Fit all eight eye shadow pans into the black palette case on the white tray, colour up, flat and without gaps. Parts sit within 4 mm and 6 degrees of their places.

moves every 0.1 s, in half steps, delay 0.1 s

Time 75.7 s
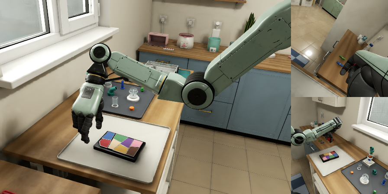C527 R462621418502600499470500405042t519514643i520598644m508552589r487548579e546581424

hold
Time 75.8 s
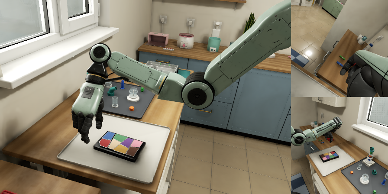C527 R462621418502600499470500405042t519514643i520598644m508552589r487548579e546581424

done
